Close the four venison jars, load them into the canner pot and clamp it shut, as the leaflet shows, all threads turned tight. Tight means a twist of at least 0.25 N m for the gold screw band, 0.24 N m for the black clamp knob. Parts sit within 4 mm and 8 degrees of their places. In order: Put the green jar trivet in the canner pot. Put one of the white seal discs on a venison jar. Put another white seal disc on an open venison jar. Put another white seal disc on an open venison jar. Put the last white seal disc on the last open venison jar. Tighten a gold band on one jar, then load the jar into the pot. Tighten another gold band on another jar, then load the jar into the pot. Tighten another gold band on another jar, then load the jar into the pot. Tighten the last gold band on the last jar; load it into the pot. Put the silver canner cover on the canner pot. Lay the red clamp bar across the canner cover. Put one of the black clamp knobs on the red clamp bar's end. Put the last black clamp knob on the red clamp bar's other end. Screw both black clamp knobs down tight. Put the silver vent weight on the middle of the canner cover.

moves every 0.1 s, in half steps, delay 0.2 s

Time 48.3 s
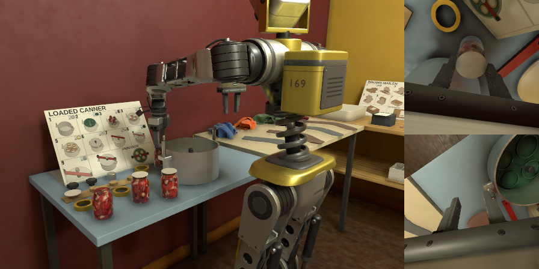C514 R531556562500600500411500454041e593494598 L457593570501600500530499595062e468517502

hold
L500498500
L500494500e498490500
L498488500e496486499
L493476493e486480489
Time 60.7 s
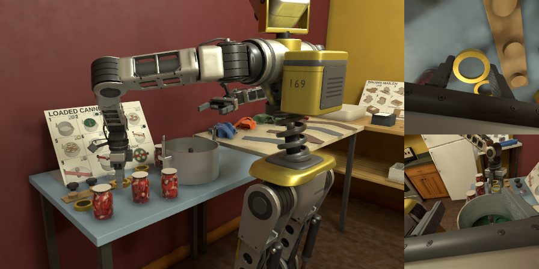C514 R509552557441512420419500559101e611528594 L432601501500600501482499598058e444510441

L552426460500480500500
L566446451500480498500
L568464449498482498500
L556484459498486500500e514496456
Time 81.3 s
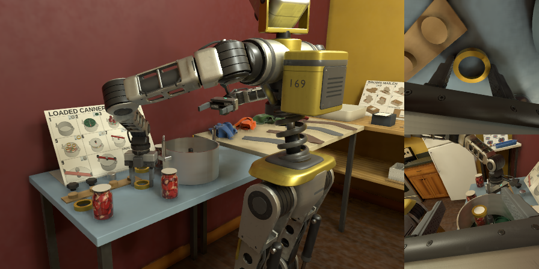C514 R509552557441512420420500560100e612528594 L446617517500600500599500487058e447526454

L500500500500500500490
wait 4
L500494500
L500484500500498500500
L500462500500492500500
L500440500500484500500e490468488
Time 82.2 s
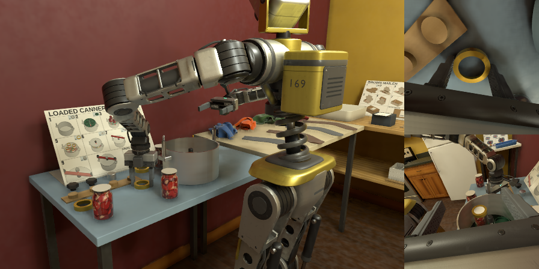C514 R509552557441512420420500560100e612528594 L446616517500600500599500487058e447525453

L500416500500464500500e489460482
L503400496498440500500e490458476
L514404490498420498500e493462472
L528420479500406498500e496470465
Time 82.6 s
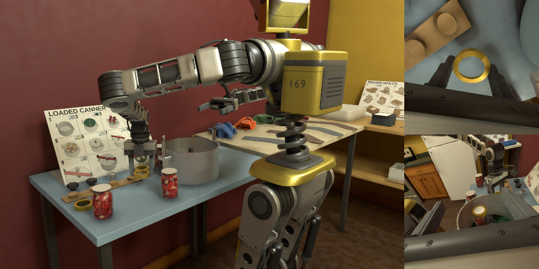C514 R509552557441512420420500560100e612528594 L446600517499600500600501509058e445517449

L547450462500398500500e499480457
L567476445498396500500
L578494437498398500500
L581504435500404500500
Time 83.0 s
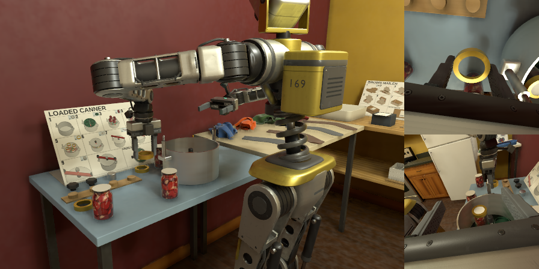C514 R509552557441512420420500560100e612528594 L457585509499600500561501579058e445513440

L571506444500418498500
L554504457500436498500
L533504473500460500500
L517502487498482500500
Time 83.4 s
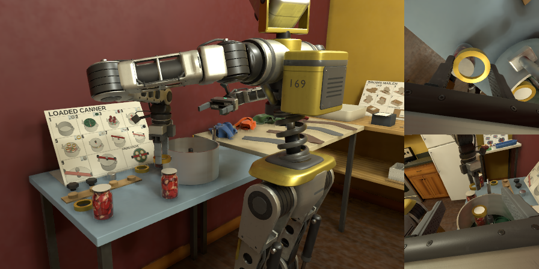C514 R509552557441512420420500560100e612528594 L472586496500600500504500600058e447515431

L507500495498494498500
L502500500
hold
hold
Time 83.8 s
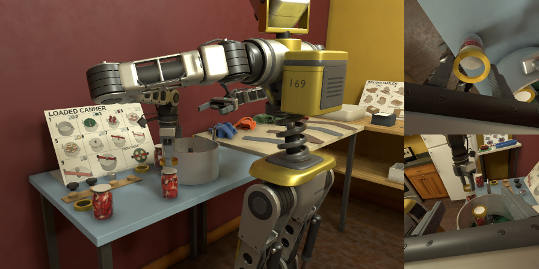C514 R509552557441512420420500560100e612528594 L474586494500600499496501600058e447515430

L500506500
L500512500
L500522500
L500528500
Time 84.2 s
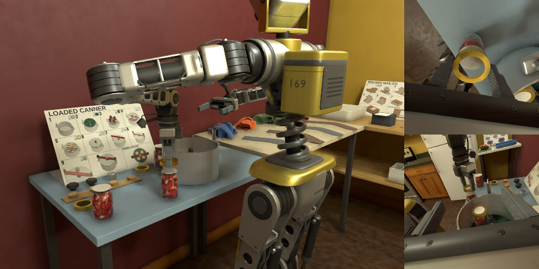C514 R509552557441512420420500560100e612528594 L474588495500600499496501600058e447516430

L500526500502500502500
L500516500
L500508500500500500500
L500504500
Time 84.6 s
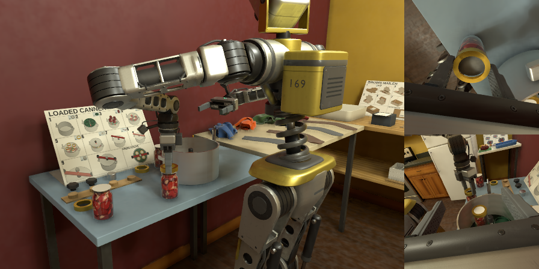C514 R509552557441512420420500560100e612528594 L474593495499600500496500600058e447518431

hold
hold
L500504500
L500506500
L500508500
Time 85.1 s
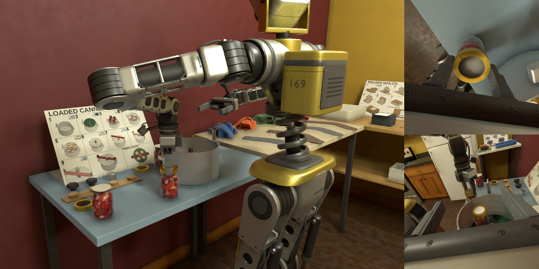C514 R509552557441512420420500560100e612528594 L474593495500600500496500600058e447518431

L500508500500508500500
L500504500500548500500e497492506
L500506500500592500500
L500506498500610500500
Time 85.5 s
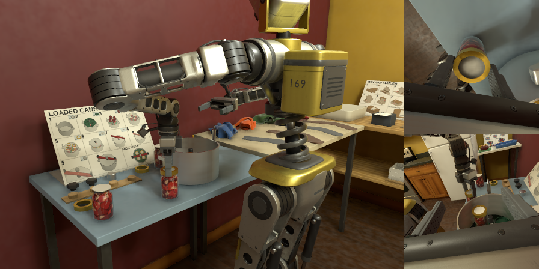C514 R509552557441512420420500560100e612528594 L474594494500600500503500600058e447518431

L500506498500614500500e497490506
L500506498500616500500
L500506498500616500500
L498506498500616500500
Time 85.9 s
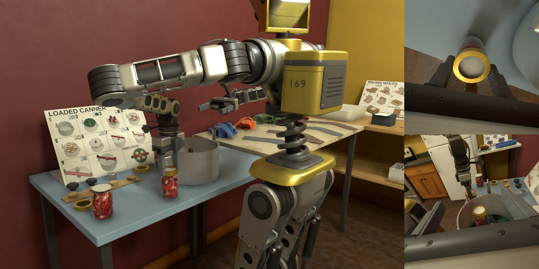C514 R509552557441512420420500560100e612528594 L474595494500600500575500566058e446516432

L498506498500616500500e497486508
L498506498500616500500
L498506498500616500500
L498506498500614500500
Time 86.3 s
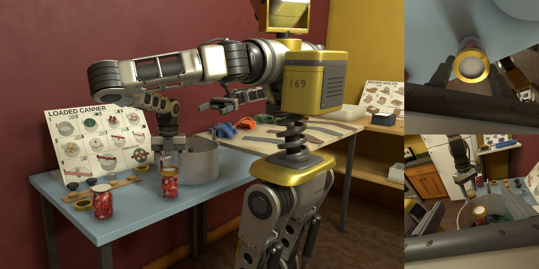C514 R509552557441512420420500560100e612528594 L474595494500600500599500484058e446513433

L498506498500614500500e497486508
L498506500500616502500
L498506500500616502500
L496506499500616500500
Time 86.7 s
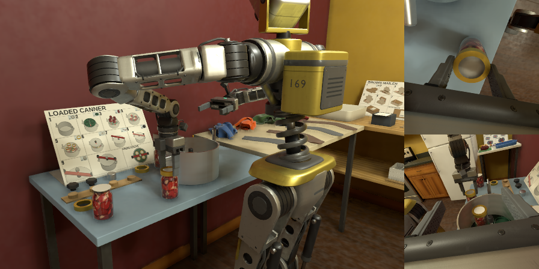C514 R509552557441512420420500560100e612528594 L474595494500600501552501414058e445510435

L496506499500616500500e498486512
L498506500500614502500
L498506500500614502500
L498506500500616500500
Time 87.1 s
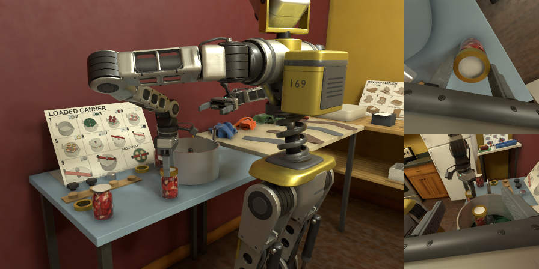C514 R509552557441512420420500560100e611528594 L474595495500600501457500409058e445507437

L498506500500616500500e499498504
L500506500500616500500
L500506500500608500500
L500506500500566500500
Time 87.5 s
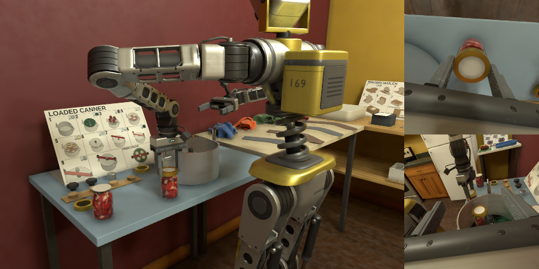C514 R509552557441512420420500560100e612528594 L474595495500600500407500464058e444506438

L500504500500524500500
hold
hold
L500500500
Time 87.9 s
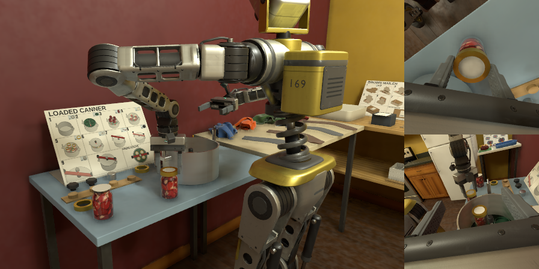C514 R509552557441512420420500560100e612528594 L474595495500600500400500504058e444505439

L500492500
L500472500500496500500
L500446502500486500500
L500428502500468500500
L501418504500446502500
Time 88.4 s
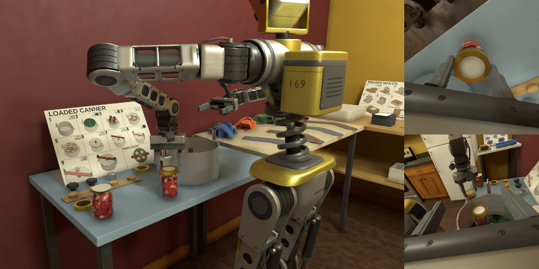C514 R509552557441512420420500560100e612528594 L474591495501600500400501502058e444503436

L506418509500426502500
L511424518500410500500
L517434529500402500500e499470530
L525440541500400500500e496466548
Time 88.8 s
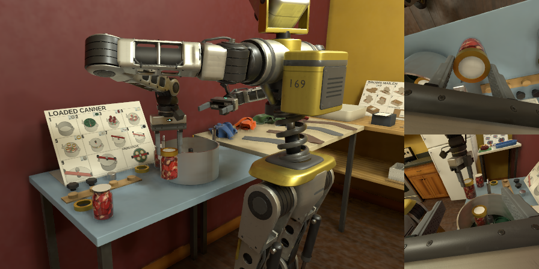C514 R509552557441512420420500560100e612528594 L475574496500600500410500456058e445498434

L528444548500398500500e498468559
L530446550500398500500e501468563
L532446550500398500500e505462562
L532446550500398500500
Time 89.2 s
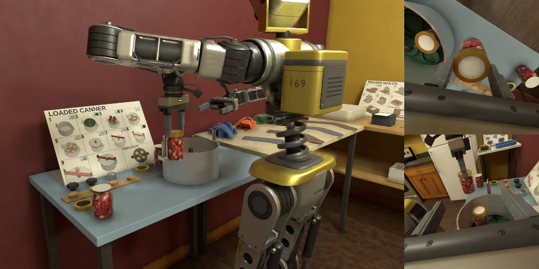C514 R509552557441512420420500560100e611528594 L480561505500600500466500406058e445490446

L533448553502398502500
L533452555502398502500
L535462557500398500500e523462565
L538472562500398498500e529462568
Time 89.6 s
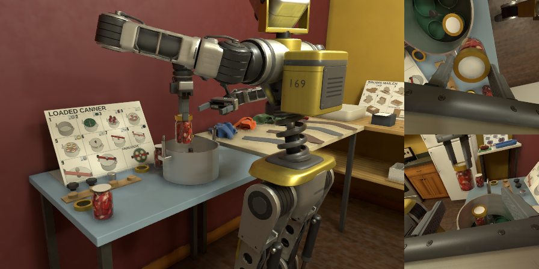C514 R509552557441512420420500560100e612528594 L487550517499600500542500409058e447482460

L539482564502398500500e534466571
L541486566502398500500e538472572
R505504497 L541490566500400500500e541476568
R508508491 L539490564502406500500e544478563
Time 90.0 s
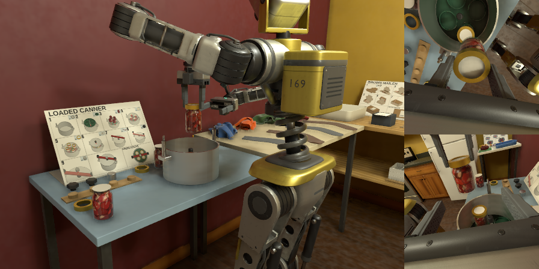C514 R509552557441512420420500560100e611528594 L496544530499600500594500465058e455475476

R501514472 L533492553502422500500e538482549
R486516453 L524494539502440500500e530486536
R468514439 L512496522500462500500e519492522
R458510438 L506496511500482500500e510496510
